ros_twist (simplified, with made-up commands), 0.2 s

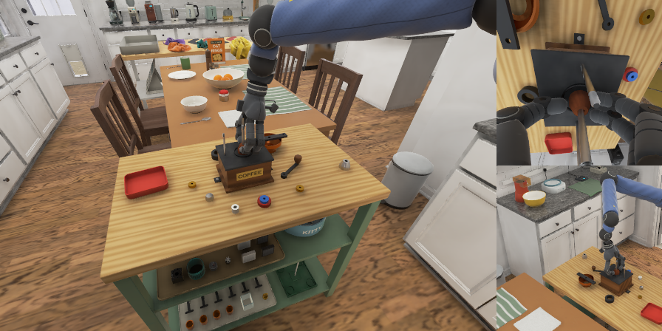R 763 -19 111, -16 22 -96, -95 -30 9, 36, tips 0 -30 159, 15 28 160, -15 28 160. Base. Head -3 38. Camera 143 -8 526, 79 -3 -62, -4 -100 0

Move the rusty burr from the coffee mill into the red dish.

twist: {linear: {x: -0.001, y: -0.001, z: -0.007}, angular: {x: 0.00, y: 0.00, z: 0.00}}
gripper: {position: 0.036}
thumb: {thumb_x: 0.000, thumb_y: 0.000, thumb_z: 0.000}
index: {index_x: 0.000, index_y: 0.000, index_z: 0.000}
middle: {middle_x: 0.000, middle_y: 0.000, middle_z: 0.000}
cmd_vel: {linear: {x: 0.000, y: 0.000}, angular: {z: 0.00}}
head: {pan: 0.00, tilt: 0.00}
